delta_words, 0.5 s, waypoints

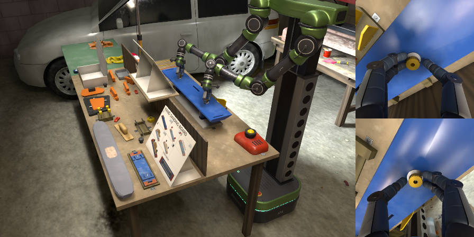R 4 1016 2193, 0 100 -1, 37 1 93, 32, tips 0 -25 145, 12 24 146, -12 24 146. L 181 1016 1792, 0 100 0, -38 0 -93, 32, tips 0 26 145, 12 -24 147, -12 -24 147. Base. Camera 1154, -1 54 84, 100 1 0

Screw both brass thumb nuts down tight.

R right 0 close 1t500502500i500498500m500498500 L left 1 up 1 away 3 close 2t500497500i500502500m500502500 B500500500
